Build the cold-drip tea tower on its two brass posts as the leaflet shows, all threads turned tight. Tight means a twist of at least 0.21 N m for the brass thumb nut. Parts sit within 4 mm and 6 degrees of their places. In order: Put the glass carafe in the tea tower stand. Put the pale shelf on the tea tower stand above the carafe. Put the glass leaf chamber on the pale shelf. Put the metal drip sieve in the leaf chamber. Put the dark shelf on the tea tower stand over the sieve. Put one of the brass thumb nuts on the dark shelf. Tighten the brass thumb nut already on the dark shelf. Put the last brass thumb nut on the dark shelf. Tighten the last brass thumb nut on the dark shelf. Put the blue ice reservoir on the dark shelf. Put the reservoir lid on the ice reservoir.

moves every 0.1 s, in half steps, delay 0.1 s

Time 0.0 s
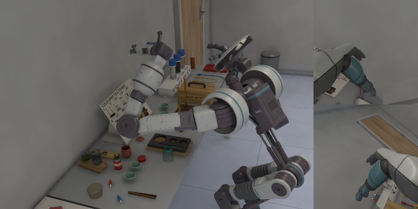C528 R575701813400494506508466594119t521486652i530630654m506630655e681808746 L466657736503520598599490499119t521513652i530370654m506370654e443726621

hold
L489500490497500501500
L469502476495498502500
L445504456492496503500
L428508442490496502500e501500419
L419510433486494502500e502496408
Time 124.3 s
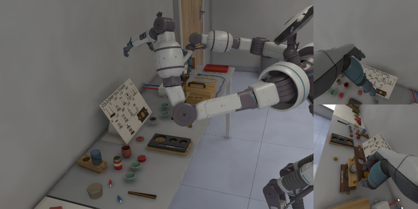C528 R526727784500600500421500439031t522531653i533579653m509585654e655692796 L461646687487578562598500521119t521514652i530370654m506370654e514703604

Ri500507502
Ri501507502
Ri501507502
R498510499501502498500t500503500i501501501m500497500
R499508502501506498500t500505500i500498501m500496500
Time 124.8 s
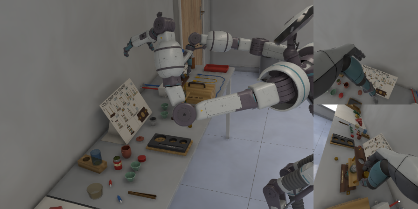C528 R527727784500600500421499439032t522531653i533582654m509585654e655692796 L461646687487578562598500520119t521514652i530370654m506370654e514703604

R499506502503508499500i500497501m500496500
R501504503503510499500t500504500i500497500m500496500
R500502504500514500500t500499500i500495500m500496500
R500500504500520500500i500495500m500496500
R501498503500536500500i500495500m500496500
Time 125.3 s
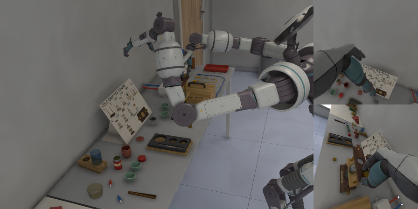C528 R526727784500600500416500445024t521535653i534578654m509580654e656692797 L461646687487578562598500520119t521514652i530370654m506370654e514703603

R502498501503558499500i500495500m500501500
R502500501503574499500t500505499i499498499m500498499
R502500501502580501500t501511498i499496498m500496498
R500502500501582503500t501515496i498494497m500493497
R501500503502584501500t501511497
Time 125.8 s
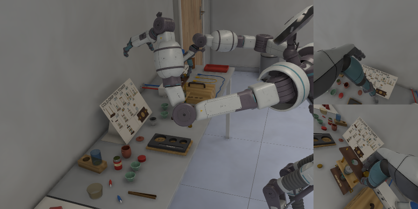C528 R526727784501600500400501500019t522538652i534575654m509579654e664686801 L461646687487578562598500520119t521514652i530370654m506370654e514703603

R502500501502586501500
R502500501502590501500m500493498
R502500501501598498500
R502500501501606498500e426478465
R502500501504610497500
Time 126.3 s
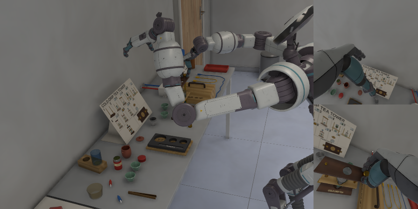C528 R526727784500600498430501571018t522539652i534576654m509579654e654681796 L461646687487578562598500521119t521514652i530370654m506370654e514703603

R502500501504610497500e402486445
R502500501502610496500e399482437
R504502500502610496500e405444429
R504502500502610496500e404414417
R505502498502610496500e409410408
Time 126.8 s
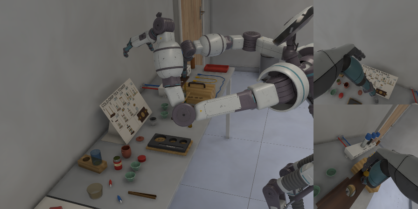C528 R526727784499600499518501598018t523538652i534575654m509578654e632671780 L461646687487578562598500521119t521514652i530370654m506370654e514703603

R505502498500610496500t498510498e408436401
R504502500500606496500e416466402
R505502498500590496500e427482410 Le500498500
R505502498499576497500e438484415 Le500502500
R504502497499566497500e444488418 Le499502502
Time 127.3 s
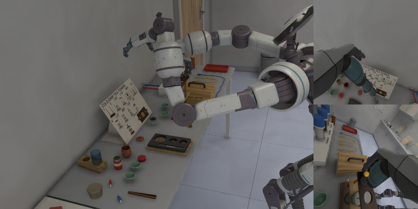C528 R526727784499600500587501549018t522537653i533574654m509577654e613660758 L461647687487578562598500521119t521514652i530370654m506370654e514703604

R502500496501544498500t499512497i499496499m499496499
Re482502472
hold
hold
R502500496498496499500t500510497i500497499m500497498
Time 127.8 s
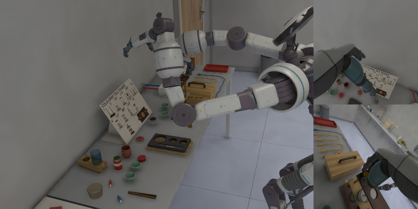C528 R526726785500600500597500525018t521537653i533574654m508577654e608660750 L461647687488578562598499520119t521514652i530370654m506370654e514703604

R502500496498488499500t500504499i500499499m500499499e509498513
R503500495498470499500t500499500i500501500m500501500
R503500495498450499500e539480547
R503502495498426499500t498499500m500501500e559486572
R502502496498406499500t499499500i500501500m500502500e573482583
